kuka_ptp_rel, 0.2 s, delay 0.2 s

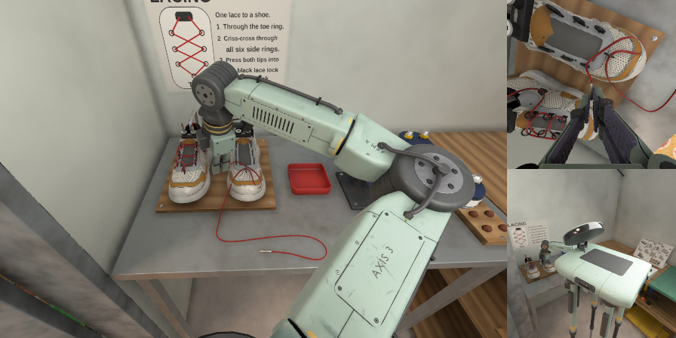R joints 69 102 -74 112 99 -89 -54, 710 -73 118, 24 3 -97, -96 -16 -24, 4. Torso joints 599. Base. Head -17 41. Camera 236 -25 516, 72 -22 -66, -29 -96 0

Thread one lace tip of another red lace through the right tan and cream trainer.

PTP_REL {A1 -2.76, A2 0.96, A3 -0.43, A4 4.59, A5 3.11, A6 -1.80, A7 -0.98}
GRIP(0.0)
